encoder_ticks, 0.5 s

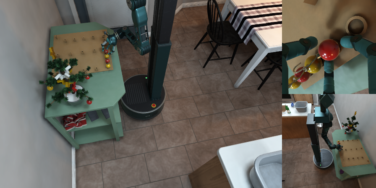R joints 67 -24 117 74 -80 99, 326 -99 857, 55 15 -82, -81 -13 -57, 45, tips 0 -30 152, 27 15 153, -26 15 153. Torso joints 720. Base. Camera 288 1121 2048, -12 -52 -85, -98 20 2
2811,1776,3377,2892,1134,3171,45,0,-30,152,27,15,153,-26,15,153,720,0,0,2048

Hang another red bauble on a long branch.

2810,1776,3377,2891,1134,3172,20,0,-23,152,19,11,151,-19,11,151,720,0,0,2048
